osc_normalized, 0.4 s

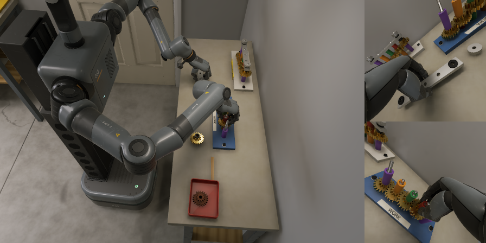R 609 -18 100, 0 0 -100, 98 21 0, 13, tips 18 32 123, 25 61 124, 6 62 124, -13 57 121. L 484 255 27, 0 0 -100, -100 -7 0, 20, tips 17 -27 124, 25 -64 125, 6 -64 124, -14 -65 121. Base. Camera 504 -674 981, -7 57 -82, 99 12 0

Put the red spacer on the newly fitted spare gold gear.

[0.004, 0.002, 0.012, 0.000, 0.000, 0.000, 0.64, -0.013, -0.091, 0.024, 0.003, 0.064, 0.015, 0.000, 0.048, 0.012, 0.003, 0.011, 0.000, 0.000, 0.000, 0.000, 0.000, 0.000, 0.000, 0.90, 0.000, 0.000, 0.000, 0.000, 0.000, 0.000, 0.000, 0.000, 0.000, 0.000, 0.000, 0.000, 0.000, 0.000, 0.000]
